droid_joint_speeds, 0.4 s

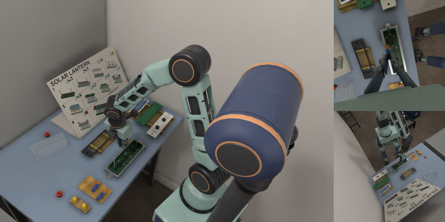R joints 3 24 17 124 -31 37 -65, 429 25 105, 5 -20 -98, -97 -23 0, 12. Torso joints 359. Base. Camera -92 490 1025, 41 -59 -70, -72 -68 15

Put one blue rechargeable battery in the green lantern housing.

[0.05, 0.11, -0.17, 0.15, -0.19, -0.28, 0.06, 1.00, 0.000, 0.000, 0.000, 0.000]
